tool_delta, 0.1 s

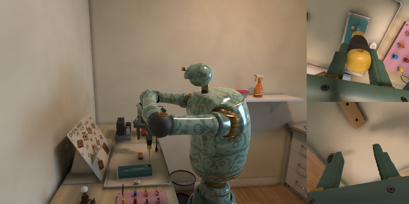R -69 490 1200, 0 100 0, -97 0 24, 48. L -24 382 956, -1 100 -1, 20 -1 -98, 32. Base. Camera 605, 0 20 98, 100 0 0

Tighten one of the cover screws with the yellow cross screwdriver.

R500500500 L499498504501500560493 B500500500
